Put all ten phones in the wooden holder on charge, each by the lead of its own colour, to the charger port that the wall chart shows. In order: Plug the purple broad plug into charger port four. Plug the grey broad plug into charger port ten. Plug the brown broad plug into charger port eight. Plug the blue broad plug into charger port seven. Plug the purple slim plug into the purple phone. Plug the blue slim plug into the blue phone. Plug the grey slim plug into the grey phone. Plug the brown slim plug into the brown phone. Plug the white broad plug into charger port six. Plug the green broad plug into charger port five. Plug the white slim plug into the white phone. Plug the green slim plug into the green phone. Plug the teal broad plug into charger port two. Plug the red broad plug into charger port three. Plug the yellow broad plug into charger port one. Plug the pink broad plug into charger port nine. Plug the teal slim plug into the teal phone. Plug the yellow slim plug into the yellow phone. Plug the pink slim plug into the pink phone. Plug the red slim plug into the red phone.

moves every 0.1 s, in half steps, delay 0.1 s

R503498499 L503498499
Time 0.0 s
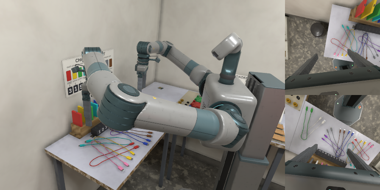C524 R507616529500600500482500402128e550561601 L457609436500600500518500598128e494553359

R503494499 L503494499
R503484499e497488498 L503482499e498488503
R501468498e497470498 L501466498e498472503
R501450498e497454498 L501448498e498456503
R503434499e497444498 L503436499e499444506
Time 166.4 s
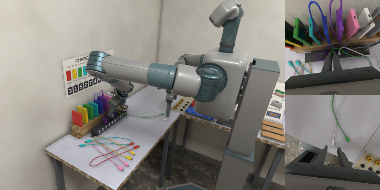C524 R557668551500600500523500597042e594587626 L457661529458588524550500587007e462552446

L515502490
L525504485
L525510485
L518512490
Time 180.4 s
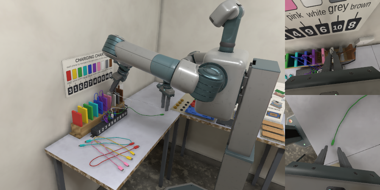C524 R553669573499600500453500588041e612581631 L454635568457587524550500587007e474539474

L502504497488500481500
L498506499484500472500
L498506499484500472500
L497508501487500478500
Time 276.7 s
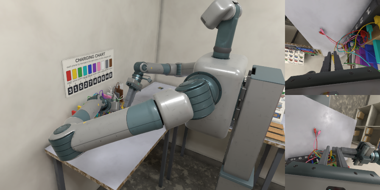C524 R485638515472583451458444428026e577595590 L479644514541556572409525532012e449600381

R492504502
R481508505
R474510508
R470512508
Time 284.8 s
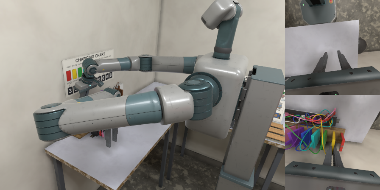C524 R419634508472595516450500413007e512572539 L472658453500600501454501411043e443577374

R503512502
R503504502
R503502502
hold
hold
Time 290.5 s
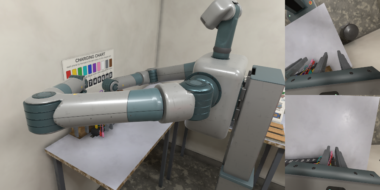C524 R462662486497600492437492423022e525596551 L435643450500600500426500433043e443564366

R484548511
R490530508
hold
R498504503
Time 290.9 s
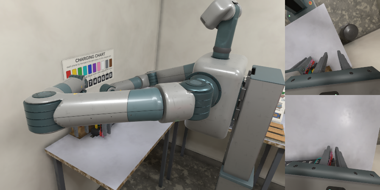C524 R459670488497600491437491423022e526600549 L435643449500600500426500433043e443564366

hold
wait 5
R503498502 L503496502
L505496503
hold
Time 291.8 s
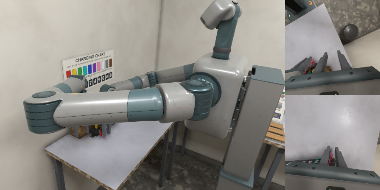C524 R458671488496600492436491423022e526601549 L435643450500600500426500433043e443564366

hold
hold
L503498499
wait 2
R500500504
R495502509
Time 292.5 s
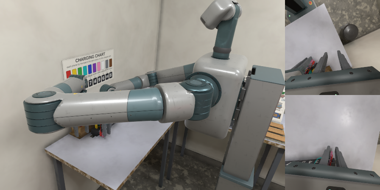C524 R458671488496600492436491423022e526601549 L436643450500600500426500433043e443564366

R489508514
R482512517
R481514519
R481514519
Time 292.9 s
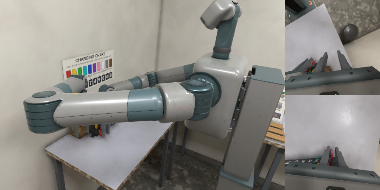C524 R456672491497600492436491423022e526601548 L436643450500600500426500433043e443564366

R487510513
R492506509
hold
hold
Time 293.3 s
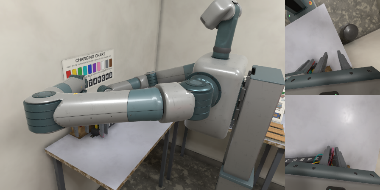C524 R454674492497600491436491423022e525601548 L436643450500600500426500433043e443564366

hold
R502498501500500500478
hold
hold
hold
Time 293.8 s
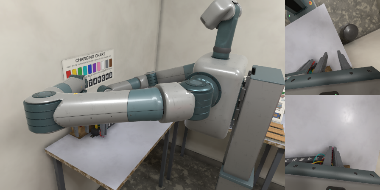C524 R453674493497600492436491423007e525601548 L436643450500600500426500433043e443564366

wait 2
R503492499 L503480502500500500528
R503486499 L505460503503502499500
R505472499 L510440511509510496500
R511460497 L517432522519520492500
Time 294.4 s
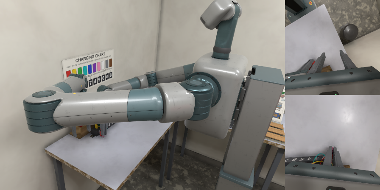C524 R453673492497600492437491423007e525601548 L435641450500600500426500433071e443563366

R530450485 L530444539533534487500
R553446474 L542464558547548484500
R571440468492498505500 L551486570560558482500
R575430473481494512500 L554496577569564483500
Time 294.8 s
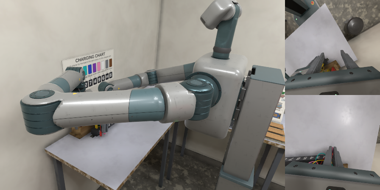C524 R457667491496600492436491423007e525598550 L439632455507599514417513446071e444562361

R554410500465486523500 L555500580574564489500
R529394529449480535500e612512609 L556500581580562495500
R505388550446480540500 L556500581584558499500
R495396555447482541500 L555500580584554504500
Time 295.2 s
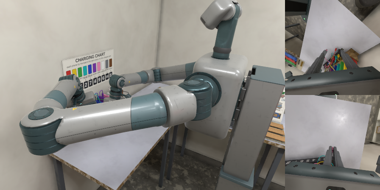C524 R465654489487596477443474422007e536598563 L447632467525586544406533488071e447572354

R490420543462486533500 L551504575576544506500
R491448530475492522500 L547512570562532505500
R495472516 L539518559543520502500e510566522
R498486508494498506500 L532520547525512501500
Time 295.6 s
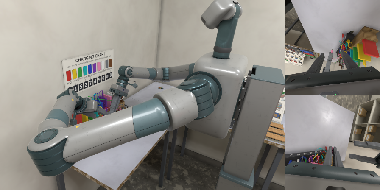C524 R465641496473585454457447427007e551600575 L456633479538564567408528526071e451586351

L521514531
L515510518
L509504508502500501500
R503498499 L505500503
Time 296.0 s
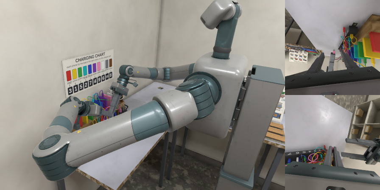C524 R464639497472583451458444429007e553600576 L459636486542556571409525534071e451592355

hold
hold
L502498501500500500460
hold
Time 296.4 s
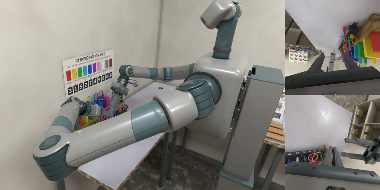C524 R464639497472583451458444429007e553600576 L460636486541556572409524534071e451592355

hold
hold
L499494490
L493488477
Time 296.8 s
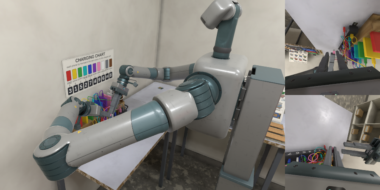C524 R464639497472583451458444429007e553600576 L459636486542556572409524534031e451592355

R503496507503500499500 L480478448
R504494516507502500500 L464468416
R504486544518504501500 L452460385
R504478582534506502500 L447456363
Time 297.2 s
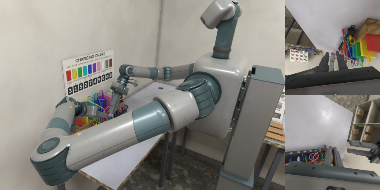C524 R464639498472584453458445428007e553600576 L456633477541556572409524533031e453590349

R504466621549508504500 L447454359
R506458653561510504500 L450456362
R506452672568512504500 L460462385
R508448680572512504500 L472472415
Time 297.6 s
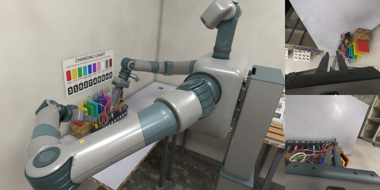C524 R464633520468593482455468416007e554587582 L446625453541556572409524533031e461583331

R496452677567512505500 L484484449
R475460662558510505500 L492492474
R451480639543508502500 Le498492499
R430498609527506502500
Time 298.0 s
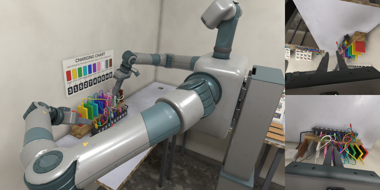C524 R462628544465593511451493413007e555578584 L444624447541556572409524534031e463581327

R429512579515502502500
R442518549
R465516528
hold
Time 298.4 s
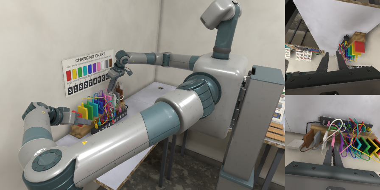C524 R452629556466592520450500413007e551575582 L443624446542556572409524534031e463580327

R495504504
hold
R500500500
hold
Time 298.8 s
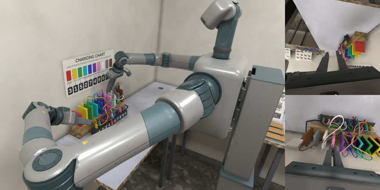C524 R450630557465591520450500413007e550576582 L443624446541556572409524534031e463580327

hold
hold
hold
R501510503
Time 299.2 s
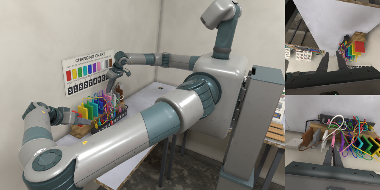C524 R450630557465591520450500413007e550576582 L443624446541556572409524534031e463580327

R500518504
R500522504
R501516503
R504510500
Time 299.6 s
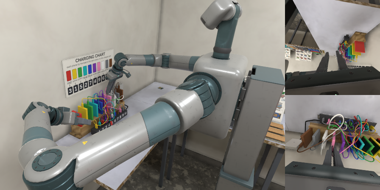C524 R450633557465592520450500413007e550577581 L443624446542556572409524534031e463580327

R507504500
R508502498
R507502497
R507502497498502496500
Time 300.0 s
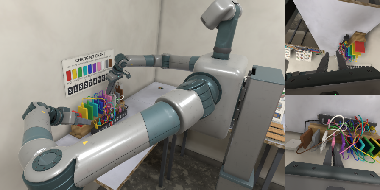C524 R450634557465591520450500413007e550578581 L443624446541556572409524534031e463580327

R505502499495502490500
R504502500488500481500
R501504503484500472500
R498504503483500474500
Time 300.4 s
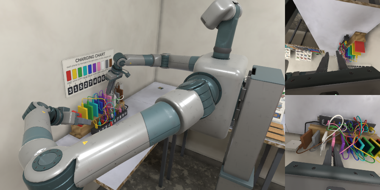C524 R450634557472595516450500413007e547576580 L443624446541556572409524534031e463580327

R498506503487500478500
hold
hold
hold
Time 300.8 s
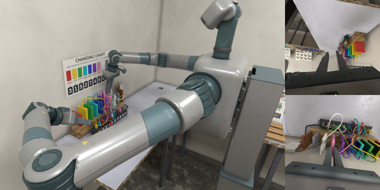C524 R449634558480597512450500414007e543575577 L443624446541556572409524534031e463580327

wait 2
R502514501
R502520501
R503526502
R503530502
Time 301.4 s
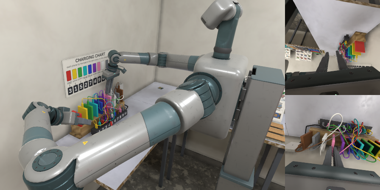C524 R449634557480597511450500413007e543575577 L444623446541556572409524534031e463580327

R502528504
hold
R502512504
R503504502
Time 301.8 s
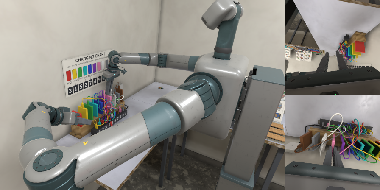C524 R449635557480597512450500413007e543576577 L444623446541556572409524534031e462580327

hold
R503502502
hold
hold
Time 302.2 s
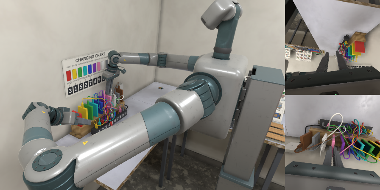C524 R449635558481598511450500413007e543575577 L443624446542556572409524534031e463580327

R503502502500500500511 L510506515496494502490
L519518535491486504500
R504490500 L531538565481474508500
R508474498 L544552590475462511500
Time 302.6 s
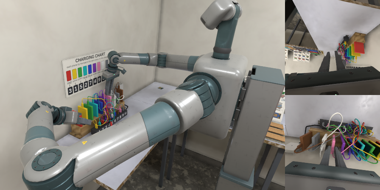C524 R449636558481598511450500413018e543576577 L444626449538559572407524529021e462580327

R513458494 L549556602477456512500e465494554
R520448491 L549552602478456513500
R526444488500500500508 L546548598483458513500
R541450478 L546548595486458512500
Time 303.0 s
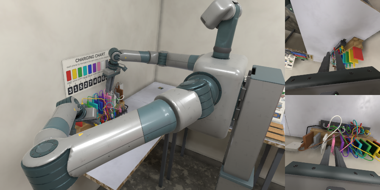C524 R451629557481598511450500413020e544573578 L451635464518570569402521505021e458579334

R558454470 L546548595487456513500
R579462461 L545550600489452514500e468582623
R606470452 L549554609492446516500e479612651
R627478448 L552556620496440519500
